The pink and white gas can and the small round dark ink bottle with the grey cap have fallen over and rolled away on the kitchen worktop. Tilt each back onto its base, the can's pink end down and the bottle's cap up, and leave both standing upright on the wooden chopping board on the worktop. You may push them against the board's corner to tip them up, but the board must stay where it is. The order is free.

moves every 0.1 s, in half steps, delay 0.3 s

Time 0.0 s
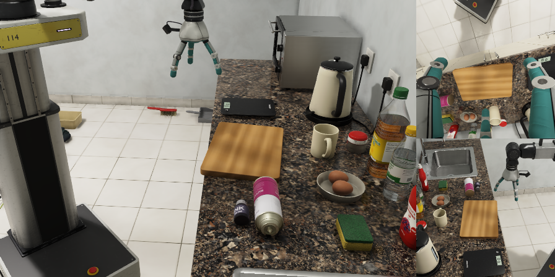C528 R491600552500600500575500566142t500418647i571541647m429541647e466538556

hold
R500504500
R500512500e500512500
R500524500e500524500
R500538500e500536500
R500550500e500544500
R500558500e500546500
R500560500e500546500
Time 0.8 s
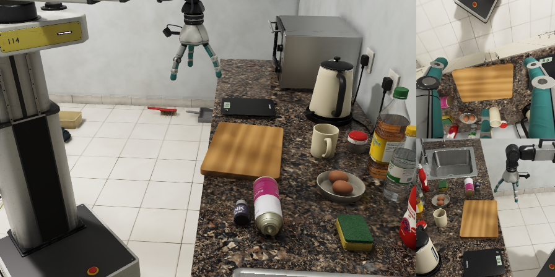C528 R491603552500600500575500566142t500418647i571541647m429541647e466541556

R500558500e500546500
R500560500e500546500
R500558500e500546500
R500560500e500546500
R500558500e500546500
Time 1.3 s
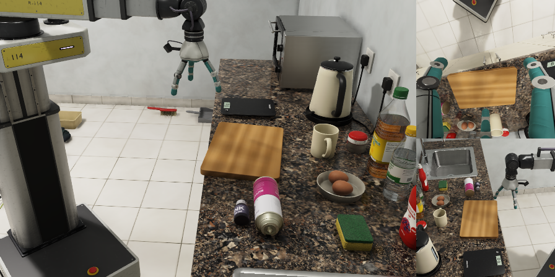C528 R491616552500600500575500566142t500418647i571541647m429541647e466553556

R500558500e500546500
R500560500e500546500
R500556498e500546500
R498558498e500546500
R498556500e500546500
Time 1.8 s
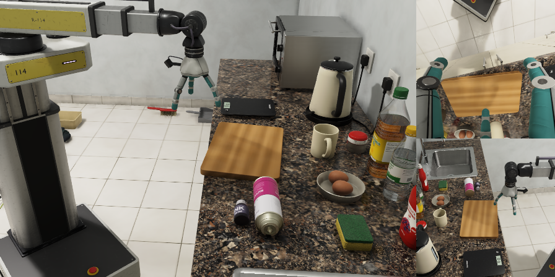C528 R491629552500600500575500566142t500418647i571541647m429541647e466566556

R500548500e500546500
R500534500e500536500
R500516500e500516500
hold
hold
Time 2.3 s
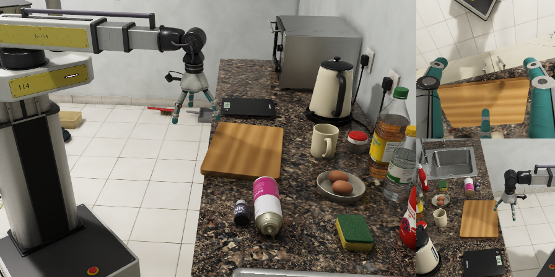C528 R491641552500600500575500566142t500418647i571541647m429541647e466578556

hold
hold
R514500483500524500500t500503500i498499500m502499500
R531500465500550500500t500505500i496498500m504498500
R547500446500572500500i496498500m504498500
R552500438500588500500t500504500i496498500m504498500
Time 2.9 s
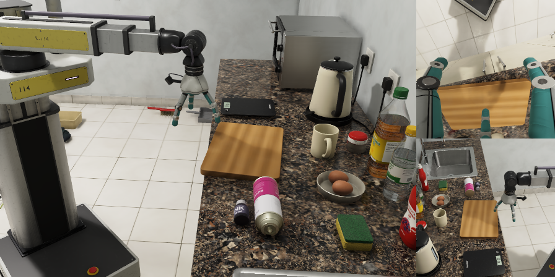C528 R491642552500600500575500566142t500418647i571541647m429541647e466580556

R554500430500596500500t500503500i497498500m503498500
R555500427500596500500t500503500i497498500m503498500
R553500424500596500500t500502501i496497501m504497501
R549500424500596500500t500514503i481489503m519489503
R545500418498598500500t500501500i500500499m500500499
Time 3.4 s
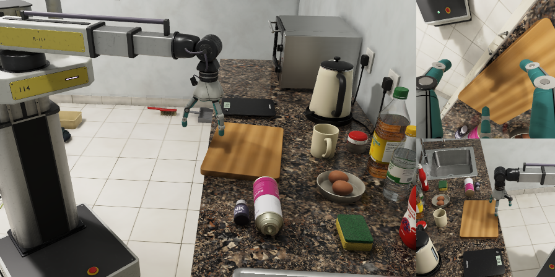C528 R504642536500600500600500497134t500425647i564537647m436537647e478580544

R546500416498598500500t500506501i492496501m508496501
R543500417500596500500t500493498i509506498m491506498
R542500415500596500500
R540500409498596500500i507504498m493504498
R538500407498596500500
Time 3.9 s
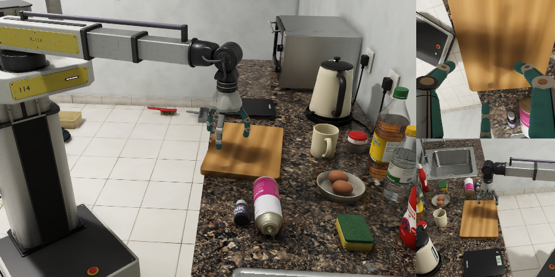C528 R517642515500600500561500421116t500432648i556532648m444532648e492580525

R534500411500598500500
R532500410500598500500
R530500406500596500500
R529500400498596500500
R527500398498596500500
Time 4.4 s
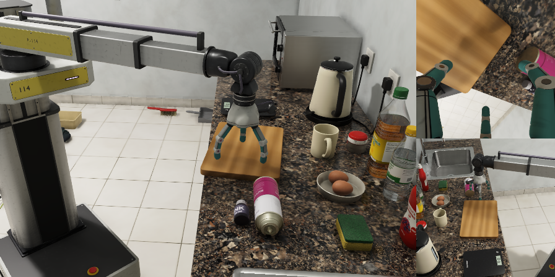C528 R527642492500600500478500403130t500427647i563537647m437537647e503580503

R525500402500596500500
R521500401500598500500
R519500403500594500500
R514500415498576500500
R508500436498556500500
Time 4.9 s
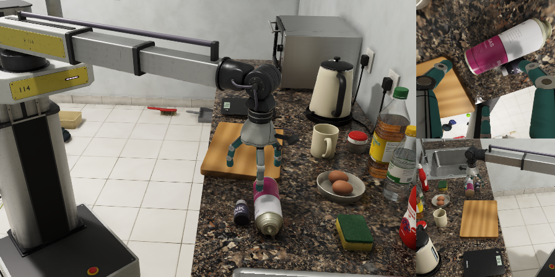C528 R535642466500600501411500455130t500427647i563537646m437537646e512580479

R503500470500530500500
R501500492500510500500
R500500500
hold
hold
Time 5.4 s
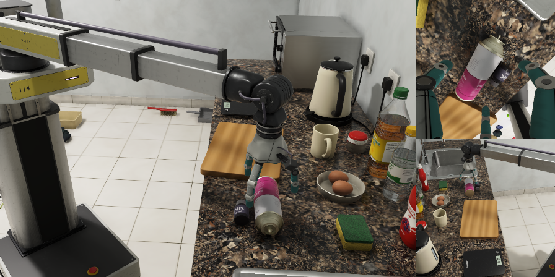C528 R538642450500600501400500506130t500427647i563537646m437537646e516580462

R499500508500502500500t500504500i497498500m503498500
R499500512t500505500i494496501m506497501
R499500510t500517502i479487503m521488503
Rt500501500i499499500m501499500
Rt500503500i494497500m506496500
Rt500494498i509505498m492505498
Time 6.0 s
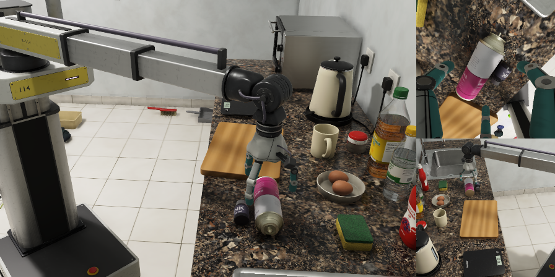C528 R538642451500600500400500507122t500431647i559534647m441535647e516580463

R498502498
R498510498i506503499m494503499e500510500
R500524498t500499500e502524500
R500540500e502536502
R500554500e502546502
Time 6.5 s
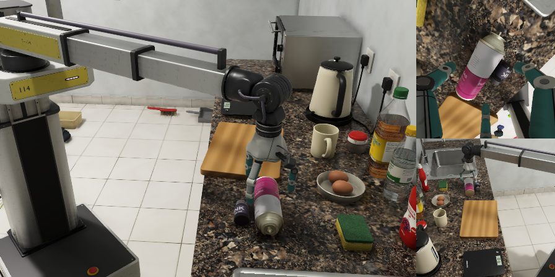C528 R537642451500600500400500507117t500433646i558533647m443533647e516580464

R500560500e502546502
R500558500e502546500
R500558500e502546502
R500556500e500546502
R500546500e502546500
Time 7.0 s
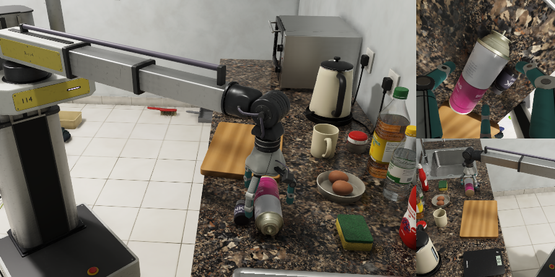C528 R538653451500600500400500507120t500432647i559534647m441534647e516590464

R500530500e500530500
hold
hold
hold
hold
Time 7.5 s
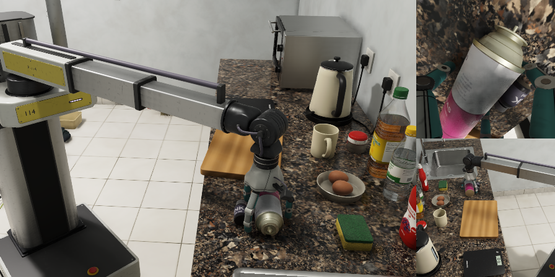C528 R538663451500600500400500507120t500432647i559534647m441534647e516601464

R502500502t500502500
Rt500506500i497499500m503498500
R500500500t500509500i494497500m506497500
Rt500511500i491495500m509495500
Rt500508500i490494500m510494500
Rt500505500i490494500m510494500
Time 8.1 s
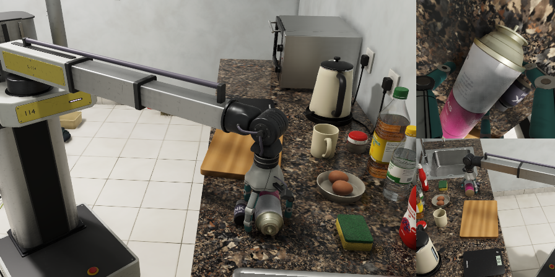C528 R538663451500600500400500507118t500434647i559533647m442533647e516601464

Rt500504500i490494500m510494500
Rt500504500i490494500m510494500
Rt500506500i490494500m510494500
Rt500507500i490494500m510494500
Rt500495500i489494500m511494500
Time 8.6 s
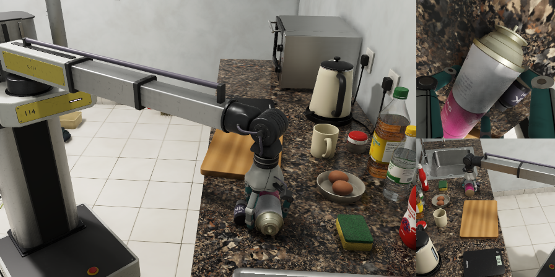C528 R538663451500600500400500507090t500445647i545526647m455526647e516601464

Ri489494500m511494500
Ri489493500m510493500
Ri490493500m510493500
Ri490493500m510493500
Rt500504500i498498499m502498499
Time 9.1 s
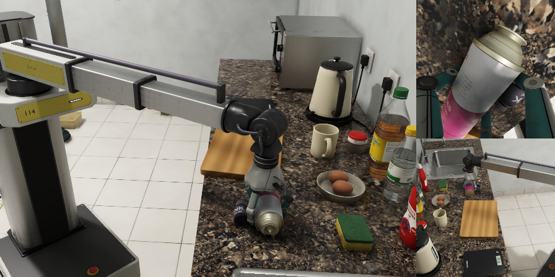C528 R538663451500600500400500506070t500444647i531519647m469519647e516601464

Rt500511500i492495496m507495496
Rt500518499i486491492m513491492
Rt500520498i483488490m517488490
Ri485488492m515488492
Rt500517499i489489493
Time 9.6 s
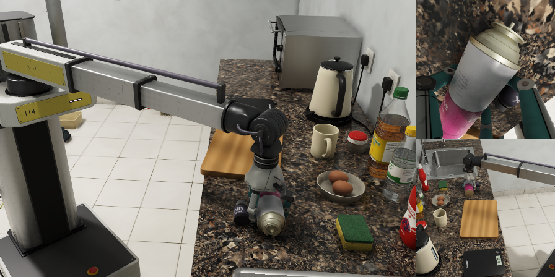C528 R538663451500600500400500507059t500442646i523515647m477515647e516601464

hold
hold
R500498500
R500488500e500488500
R500470500e500472500
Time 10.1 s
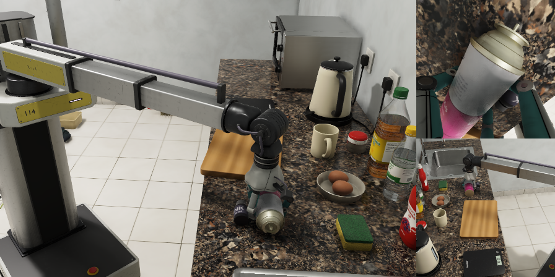C528 R538663451500600500400500507048t500447646i515515644m484516644e516601464

R498454502e498458500
R498446502e498454500
R500450500e500454500
R500460500e500464498
hold
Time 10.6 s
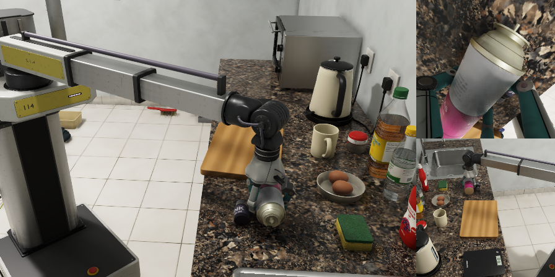C528 R538656451500600500400500507048t500447646i514515644m484516644e516596464

hold
hold
R502498504490498497500
R499496510478498496500
R500492520468496493500
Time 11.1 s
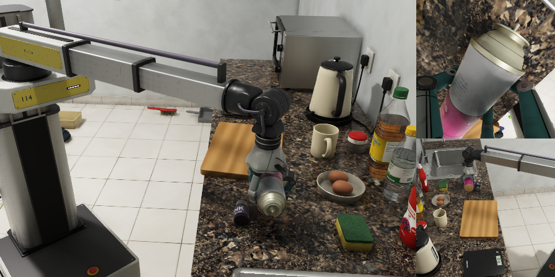C528 R538650451500600500400500507048t500447646i514515644m484516644e516589464

R504488524463494491500
R506482527461490489500
R509476531461488487500
R511468529459488484500
R511462535459486484500
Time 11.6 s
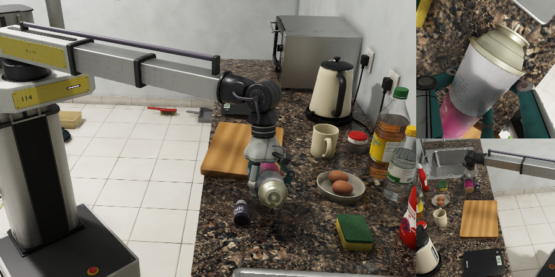C528 R539648455506597476400507502048t500447646i514515643m485516644e513588478

R508458541461484485500
R508452545461482485500
R512446549461480483500
R511444557463478483500
R512440565463474483500
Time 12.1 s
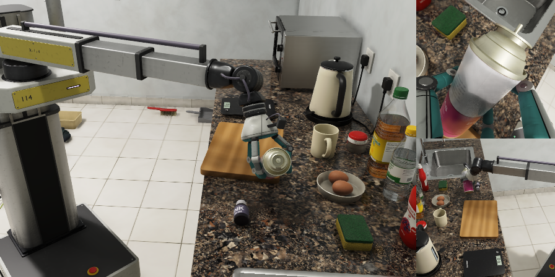C528 R542638463524581446403518484047t500448646i513515643m485516644e505588503

R516434574464472481500
R509436577465472483500
R507438581467472483500
R508442587471470483500
R504446589473470486500
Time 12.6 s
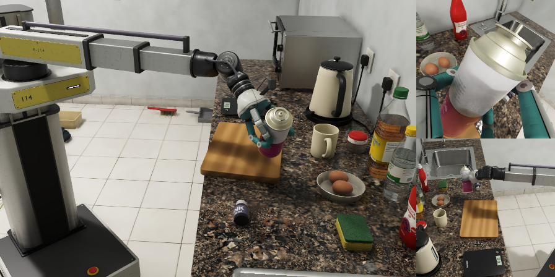C528 R546622479549554431413523456047t500448646i513515643m485516644e493588526

R496448586473472488500
R494450588475472488500
R496454594477470488500
R494458596477470490500
R490462595479470490500
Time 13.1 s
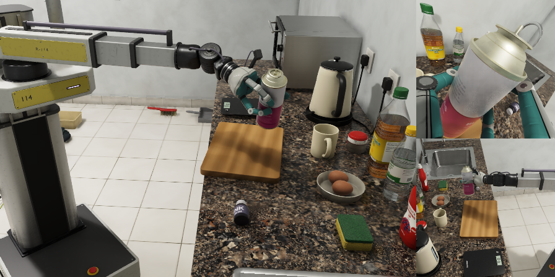C528 R547606502572529437431518430046t500448646i512515643m485516644e480588545

R486462595479470490500
R481470597481470492500
R480476593482472494500
R482480573484478495500
R487484555488482495500
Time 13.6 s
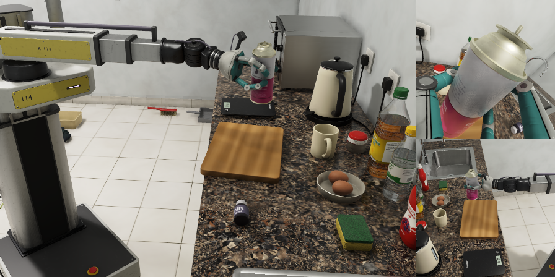C528 R545595528588511455454507412046t500448646i512515643m486516644e467588558

R491492529
hold
hold
hold
hold
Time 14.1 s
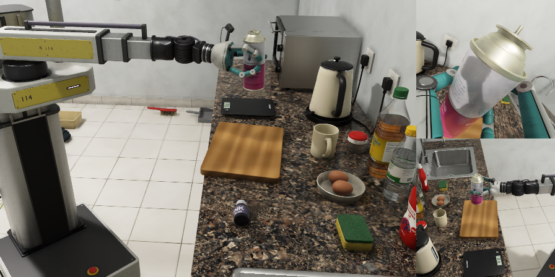C528 R541591544595505468468499405046t500448646i512515643m486516643e458588565

R498506498e500508500
R498516498e500520500
R500528500e500530500
R500540500e500538500
R500550500e500544500
R500558500e500546500
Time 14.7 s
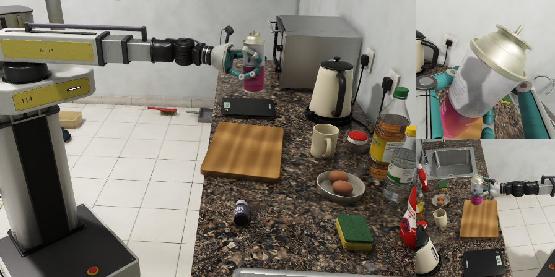C528 R541594544595504468468500405046t500448646i512515643m486516643e458590565

R500556500e500546500
R498552500e500546500
R498550500e500546500
R500548500e500546500
R500550500e500546500
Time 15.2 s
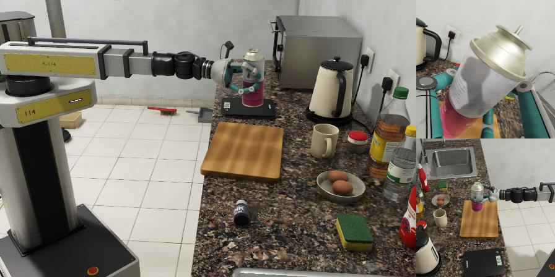C528 R541606544595506468468500405046t500448646i512515643m486516643e458602565

R500550500e500546500
R498552500e500546500
R498550500e500546500
R500550500e500546500
R500550500e500546500
